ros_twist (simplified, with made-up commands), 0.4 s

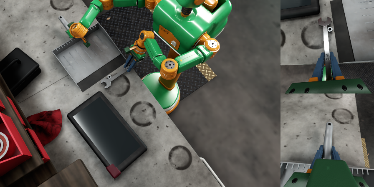R 414 -432 1061, -7 -62 -78, -100 10 1, 26. L 333 -76 1032, 48 -5 -88, -12 -99 -1, 18. Camera 722 304 2207, -27 -19 -94, -71 70 6

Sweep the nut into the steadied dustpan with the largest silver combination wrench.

right_twist: {linear: {x: 0.000, y: 0.000, z: 0.000}, angular: {x: 0.00, y: 0.00, z: 0.00}}
right_gripper: {position: 0.020}
left_twist: {linear: {x: -0.006, y: -0.031, z: 0.003}, angular: {x: 0.00, y: -0.02, z: -0.02}}
left_gripper: {position: 0.000}
